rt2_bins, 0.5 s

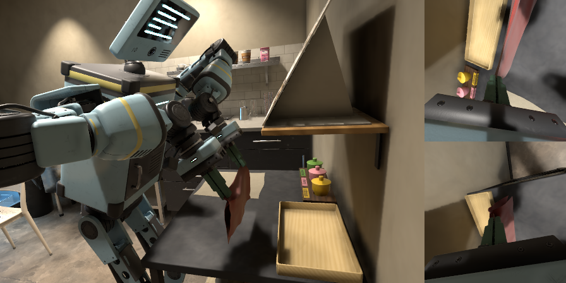R 425 -270 174, 53 2 -85, -85 2 -53, 2. L 432 -68 173, 52 -5 -85, -85 0 -52, 2. Base. Camera 565 -802 438, -28 93 -24, 96 26 -9

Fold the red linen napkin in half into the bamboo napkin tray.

0 132 128 130 128 124 127 255 132 127 129 129 124 128 255 128 128 128
